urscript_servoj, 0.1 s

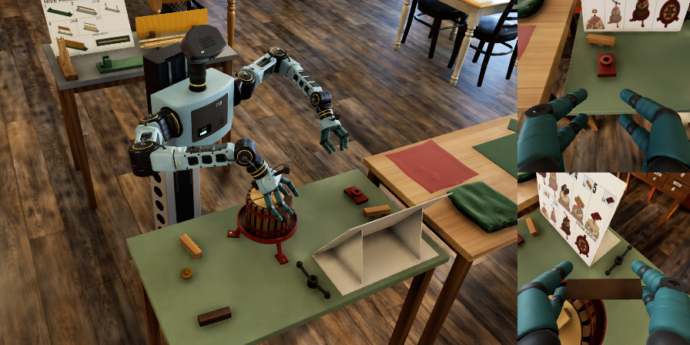R joints 113 49 -99 90 93 -59 109, 631 -183 1021, 59 28 -76, 43 -90 0, 72, tips 19 -46 132, 19 42 133, -19 56 131, -19 -56 131. L joints 76 105 -87 121 -79 30 -106, 479 380 870, 70 -32 -64, -42 -91 0, 39, tips 19 28 131, 19 -28 131, -19 -29 131, -19 29 131. Torso joints 571. Base. Camera 1257 -1152 2046, -48 62 -62, 77 64 5
servoj([1.9732, 0.8537, -1.7198, 1.5782, 1.6234, -1.0384, 1.8987]) # right
rq_move(90) # right
set_thumb([0.019, -0.046, 0.132]) # right
set_index([0.019, 0.042, 0.133]) # right
set_middle([-0.019, 0.056, 0.131]) # right
set_ring([-0.019, -0.056, 0.131]) # right
servoj([1.3221, 1.8290, -1.5164, 2.1109, -1.3871, 0.5162, -1.8584]) # left
rq_move(165) # left
set_thumb([0.019, 0.028, 0.131]) # left
set_index([0.019, -0.028, 0.131]) # left
set_middle([-0.019, -0.029, 0.131]) # left
set_ring([-0.019, 0.029, 0.131]) # left
set_torso([0.571])
set_base([0.000, 0.000, 0.0000])

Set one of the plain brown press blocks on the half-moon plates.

servoj([1.9876, 0.8166, -1.6190, 1.5391, 1.7940, -1.1208, 1.6628]) # right
set_middle([-0.019, 0.044, 0.133]) # right
set_ring([-0.019, -0.044, 0.133]) # right
rq_move(166) # left
set_thumb([0.019, 0.027, 0.131]) # left
set_base([0.000, 0.000, 0.0004])
